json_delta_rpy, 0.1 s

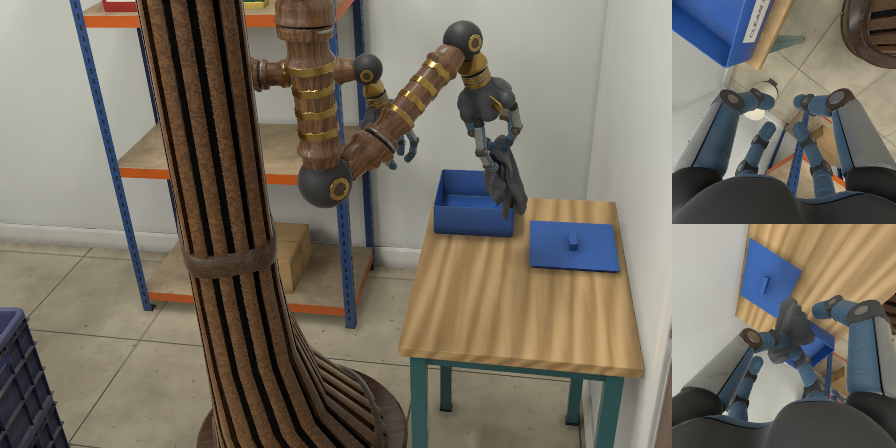R 525 -96 310, 37 5 -93, -67 71 -23, 2, tips 0 -3 174, 64 0 179, 0 19 180, -64 0 179. L 388 304 128, 27 6 -96, -57 -79 -21, 45, tips 0 32 179, 32 0 179, 0 -32 179, -32 0 179. Base. Camera -151 -1576 1054, 16 85 -50, 97 -22 -7

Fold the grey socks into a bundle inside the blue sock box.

{"right": {"position": {"x": -2.2, "y": 23.5, "z": 1.1}, "rotation": {"roll": 0.0, "pitch": 0.2, "yaw": 2.6}, "grip": 0.00}, "left": {"position": {"x": 0.2, "y": 0.3, "z": -0.2}}}
